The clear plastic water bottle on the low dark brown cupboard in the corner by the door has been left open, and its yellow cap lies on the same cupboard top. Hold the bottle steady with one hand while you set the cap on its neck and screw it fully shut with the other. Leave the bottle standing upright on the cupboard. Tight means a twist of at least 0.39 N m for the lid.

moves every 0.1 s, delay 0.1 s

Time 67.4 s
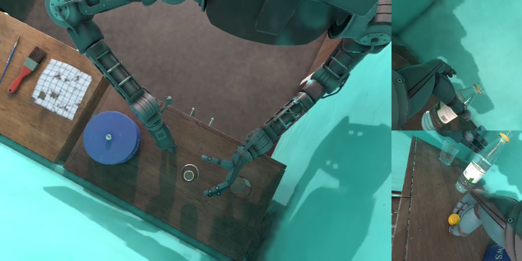C584 R477754266500600500542500409029t515524624i524568625m506569625r490540566e415672355 L512720233400500495495507600096t515512623i521394624m504394625r487393622e625724320

Rt500499500i500499500m500499500
Rt501509497i499496498m500496498r500500499
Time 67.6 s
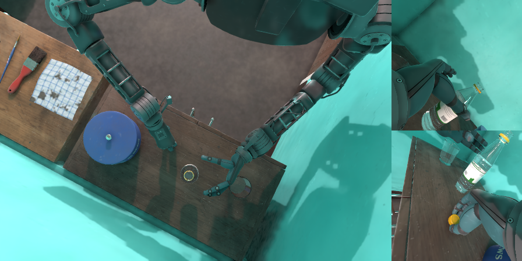C584 R477753266500600500542500409027t515525625i524566626m507567626r490540566e415672355 L512720233400500495495507600096t515512623i521394624m504394625r487393622e625724320

Rt502519494i498491497m499491496r500500497
R500500500t503527491i498487496m499488495
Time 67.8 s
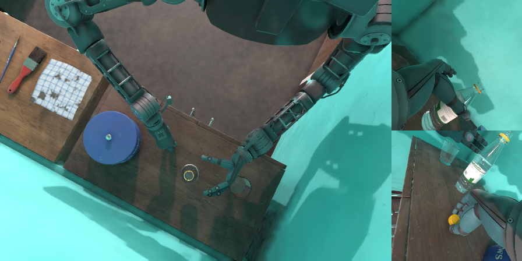C584 R477753266500600500542500409027t515525625i524566625m507567625r490540566e415672355 L512720233400500495495507600096t515512623i521394624m504394625r487393622e625724320

Rt502525491m499488495r500500497
Rt502525492i498486496m500487495r500500497
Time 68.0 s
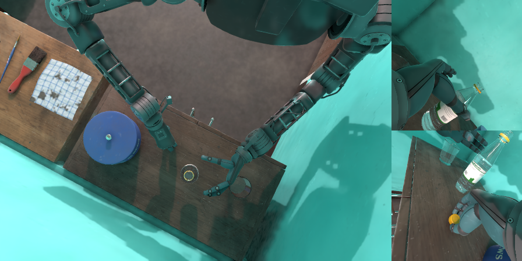C584 R477754266500600500542500409024t515527624i524566625m506566625r490540563e415672355 L512720233400500495495507600096t515512623i521394624m504394625r487393622e625724320

hold
Rr500500497
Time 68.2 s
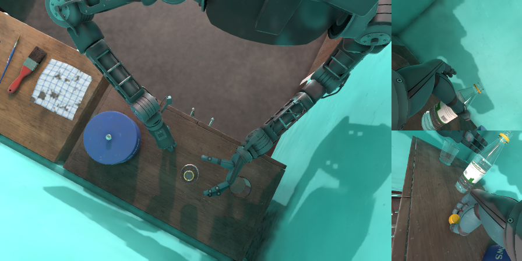C584 R477754266500600500542500409023t515527624i524566625m506566625r490540562e415672355 L512720233400500495495507600096t515512623i521394624m504394625r487393622e625724320

hold
Rr500501497
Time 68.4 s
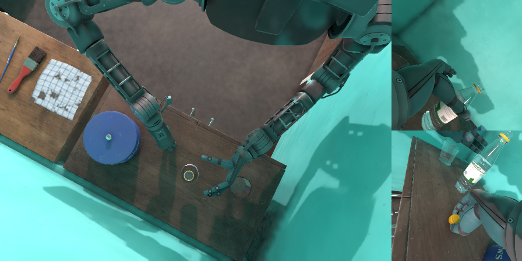C584 R477753266500600500542500409023t515527624i524565625m506566625r490540560e415672355 L512720233400500495495507600096t515512623i521394624m504394625r487393622e625724320

hold
hold
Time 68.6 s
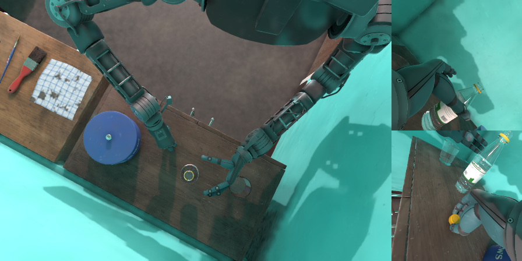C584 R477753266500600500542500409023t515527624i524565625m506566625r490541558e415672355 L512720233400500495495507600096t515512623i521394624m504394625r487393622e625724320

R500493500r500501498 L497500500t500496501i500505501m500505500r500505500
R500483499 L493501500
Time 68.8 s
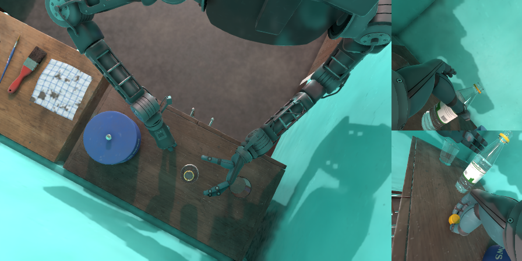C584 R477753266500600500542500409023t515527624i524565625m506566625r490541558e415672355 L512720233400500495495507600096t515512623i521395624m504394625r487393622e625724320

R500468498 L488502500t500496501i500507501m500505500r500505500
R502455496 L486502499t500495500i500504500m500505500r500505500
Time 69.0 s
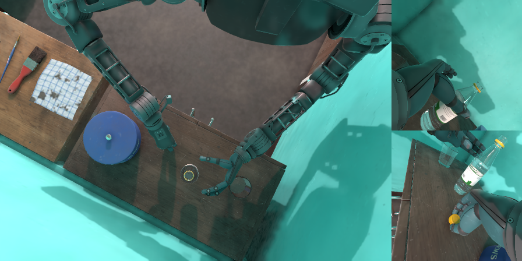C584 R477749266500600500542500409023t515527624i524565625m506566625r490542556e415671356 L510720233400500495495507600094t515508624i521399625m504398625r488398622e624724320

R503447494 L485502499t500490502i500505501m500502500
R504445494 L485502499t500497500i500501500m500503500
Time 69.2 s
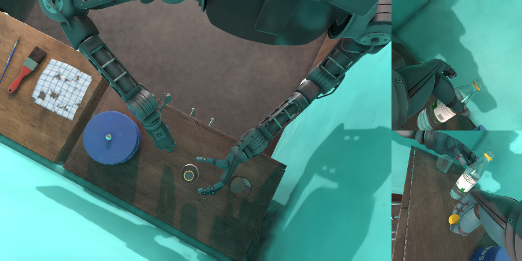C584 R478738265500600500542500409023t515527624i524565625m506566625r490542556e413667356 L507720233400500495495507600088t515505624i521403626m504401625r488401622e621725320

R504444494 L486501500t500490501i500506500m500503500
R504444493 L486501500t500503499i500498499m500501500
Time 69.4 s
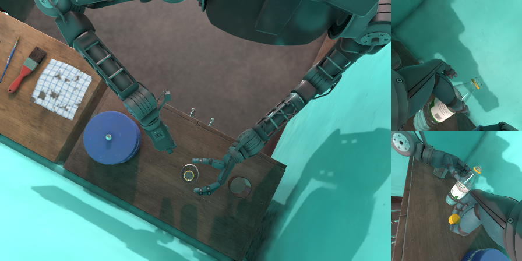C584 R479726264500600500542500409023t515527624i524565625m506566625r490542556e412664356 L504721233400500495495507600083t515501625i521404626m504402625r488402622e618725320

R505444492 L487501499
R506446490 L487501499i500496500
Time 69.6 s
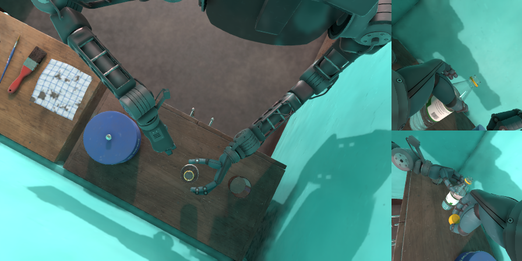C584 R479715262500600500542500409023t515527624i524565625m506566625r490542556e412661355 L501721233400500495495507600081t515500625i521405625m504403625r488402622e615725319

R511453483 L487500499
R517462474 L487500499
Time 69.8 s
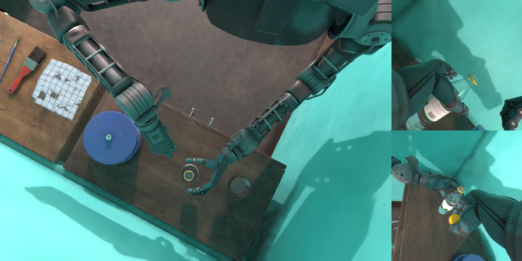C584 R481703260500600500542500409023t515527624i524565625m506566625r490542556e412659353 L498721233400500495495507600086t515504624i521402625m504403625r488402622e613725319

R522476466 L488500498
R524489461 L489499498
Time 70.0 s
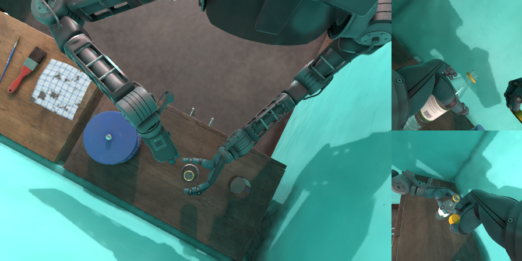C584 R485696254500600500542500409023t515527624i524565625m506566625r490542556e413662345 L495721233400500495495507600086t515504624i521403626m504403625r488402622e610725319

R524498462 L489500499
R522501466 L490500500
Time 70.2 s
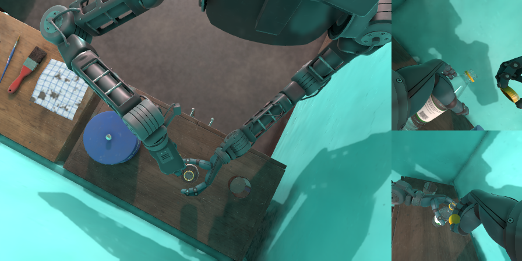C584 R490694246500600500542500409023t515527624i524565625m506566625r490542556e417666334 L493721232400500495495507600086t515504624i521403626m504403625r488402622e607725319

R518502472 L491501500
R514502478 L493500500501500500500
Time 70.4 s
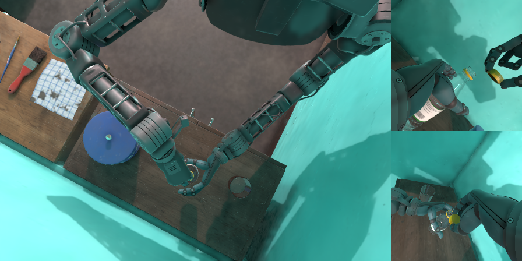C584 R494695239500600501542501409023t515527624i524565625m506566625r490542556e421669325 L491721233400500495495507600086t515504624i521403626m504403625r488402622e605725318

R509502485 L495500500
R506501491
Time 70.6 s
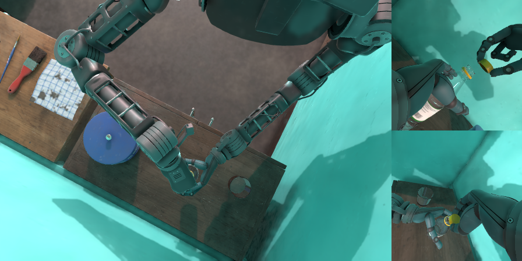C584 R497695234500600501542501409023t515527624i524565625m506566625r490542556e424670320 L489721233400500495495506600086t515504624i521403626m504403625r488402622e604724318

R503500496 L499500500
hold
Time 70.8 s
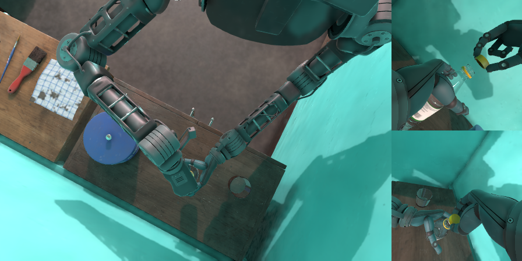C584 R498695233500600500542500409023t515527624i524565625m506566625r490542556e426671318 L489721233400500495495506600086t515504624i521403626m504403625r488402622e603724319

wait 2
Lt500495500i500504500m500505500r500505500
hold
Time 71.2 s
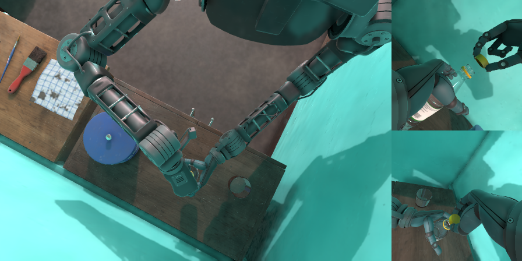C584 R498695233500600500542500409023t515527624i524565625m506566625r490542556e426671318 L489721233400500495495506600086t515504624i521403626m504403625r488402622e603724318

Lt500495500i500504500m500505500r500505500
Lt500495500i500504500m500505500r500505500
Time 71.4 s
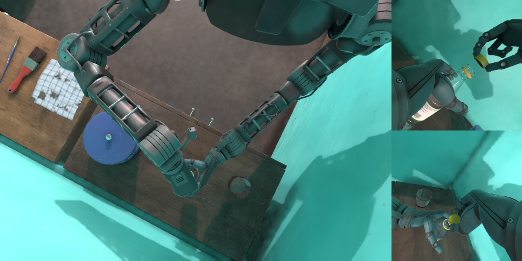C584 R498695233500600500542500409023t515527624i524565625m506566625r490542556e426671318 L489721233400500495495506600077t515499624i521406626m504407625r488406622e603724318

Lt500495500m500505500r500505500
Lt500495500i500504500m500505500r500505500
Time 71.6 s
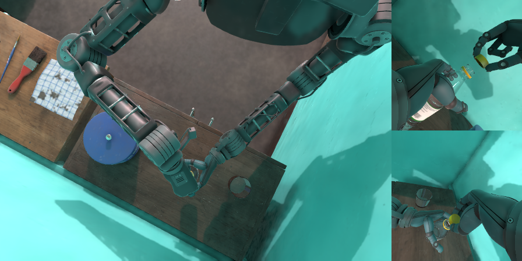C584 R498695233500600500542500409023t515527624i524565625m506566625r490542556e426671318 L489721233400500495495506600074t515498624i521408626m504409625r488408622e603724318

Lt500495500i500504500m500505500r500505500
Lt500495500i500504500m500505500r500505500
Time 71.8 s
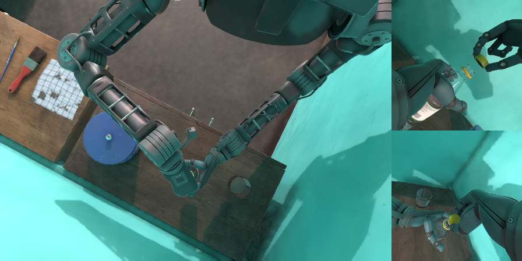C584 R498695233500600500542500409023t515527624i524565625m506566625r490542556e426671318 L489721233400500495495506600068t515494624i521410626m504412625r488412622e603724318

Lt500496500i500504500m500505500r500505500
Lt500496500i500504500m500505500r500505500
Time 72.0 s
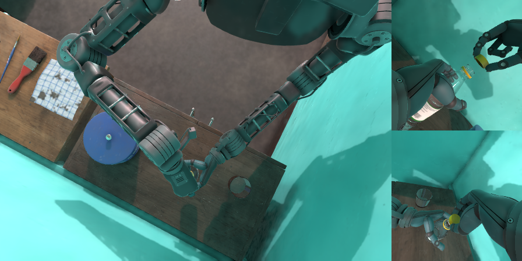C584 R498695233500600500542500409023t515527624i524565625m506566625r490542556e426671318 L489721233400500495495506600061t515491624i521414626m504416625r488416622e603724318

Lt500496500i500504500m500505500r500505500
Lt500496500i500504500m500505500r500505500
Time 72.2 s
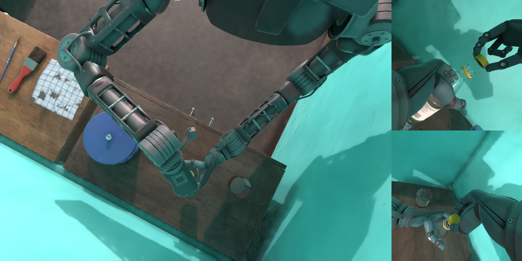C584 R498695233500600500542500409023t515527624i524565625m506566625r490542556e426671318 L489721233400500495495506600056t515489624i521416626m504419625r488419622e603724318

Lt500496500i500505500m500505500r500505500
Lt500496500i500505500m500505500r500505500
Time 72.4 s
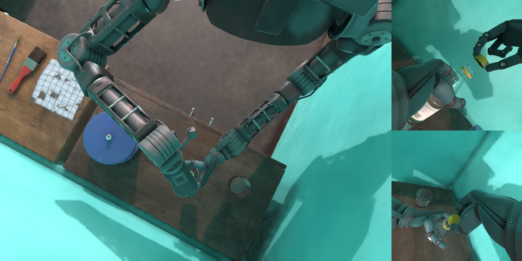C584 R498695233500600500542500409023t515527624i524565625m506566625r490542556e426671318 L489721233400500495495506600051t515486624i521419626m504422625r488422622e603724318

Lt500496500i500505500m500505500r500505500
Lt500496500i500505500m500505500r500505500
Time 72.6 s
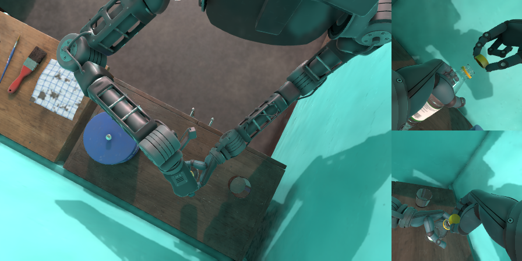C584 R498695233500600500542500409023t515527624i524565625m506566625r490542556e426671318 L489721233400500495495506600046t515484624i521421626m504425625r488424622e603724318

Lt500496500i500506500m500505500r500505500
Lt500496500i500506500m500505500r500505500
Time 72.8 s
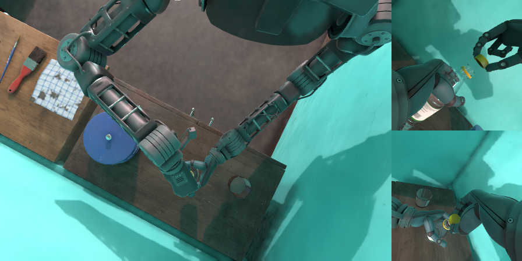C584 R498695233500600500542500409023t515527624i524565625m506566625r490542556e426671318 L489721233400500495495506600040t515482624i521425626m504429625r488428622e603724318

Lt500496500i500506500m500505500r500505500
Lt500496500i500506500m500505500r500505500
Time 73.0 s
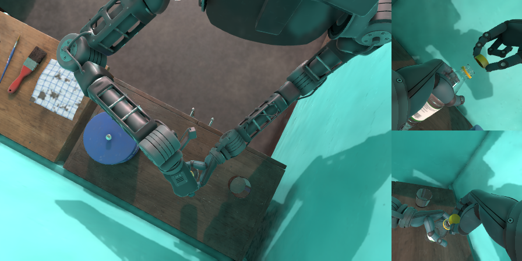C584 R498695233500600500542500409023t515527624i524565625m506566625r490542556e426671318 L489721233400500495495506600034t515479624i521429626m504432625r488431622e603724318

Lt500499500i500506500m500505500r500505500
Lt500501500i500506500m500505500r500505500
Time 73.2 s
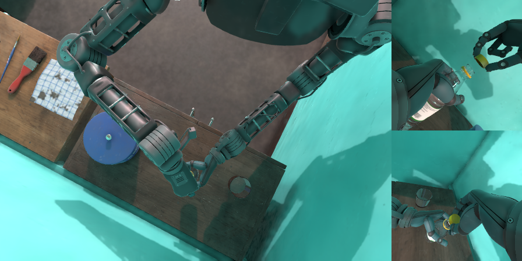C584 R498695233500600500542500409023t515527624i524565625m506566625r490542556e426671318 L489721233400500495495506600028t516477624i521433626m504435625r488435622e603724318

Li500506500m500505500r500505500
Li500506500m500505500r500505500
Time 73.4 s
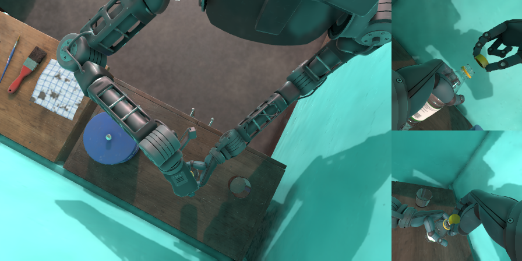C584 R498695233500600500542500409023t515527624i524565625m506566625r490542556e426671318 L489721233400500495495506600026t515478624i521436626m504438625r488438622e603724319

Li500506500m500505500r500505500
Li500507500m500505500r500505500
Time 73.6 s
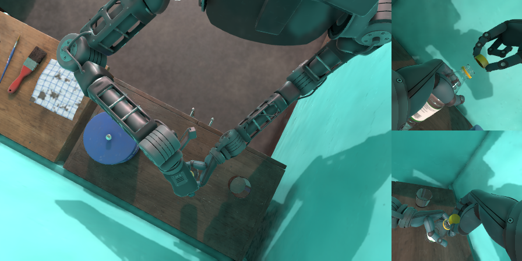C584 R498695233500600500542500409023t515527624i524565625m506566625r490542556e426671318 L489721233400500495495506600023t515479624i521440626m504441625r488441622e603724319

Li500507500m500505500r500501500
Li500502499m500505500r500499500
